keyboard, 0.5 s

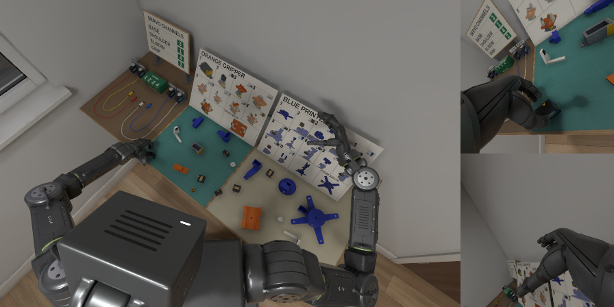R 241 656 398, -89 12 45, 40 -29 87, 81, tips 13 -10 103, 18 89 104, 3 90 105, -11 90 102, -24 88 86. L -416 1002 497, 0 100 0, -22 0 -97, 36, tips 13 -15 104, 20 -64 105, 5 -64 105, -8 -33 55, -18 -33 50. Base. Camera 1049, -3 90 43, 100 4 0

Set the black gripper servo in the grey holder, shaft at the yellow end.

L> f5
